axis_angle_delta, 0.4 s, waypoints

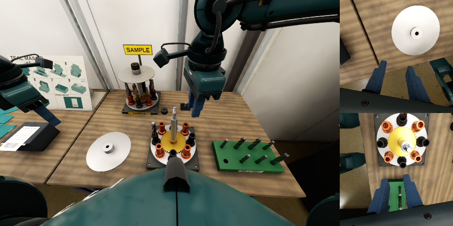R 339 -54 270, 0 1 -100, 98 20 0, 26. L 319 371 231, 0 -1 -100, -50 -87 0, 36. Base. Camera 109 3 488, 69 3 -72, 4 -100 0

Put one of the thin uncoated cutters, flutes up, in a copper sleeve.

right position: -2.4 -13.9 -5.3; rotation: -0.77 0.61 -0.18 0.4
left position: 0.0 0.0 0.0; rotation: 0.96 0.28 -0.04 0.1
base: 0.0 0.0 0.0
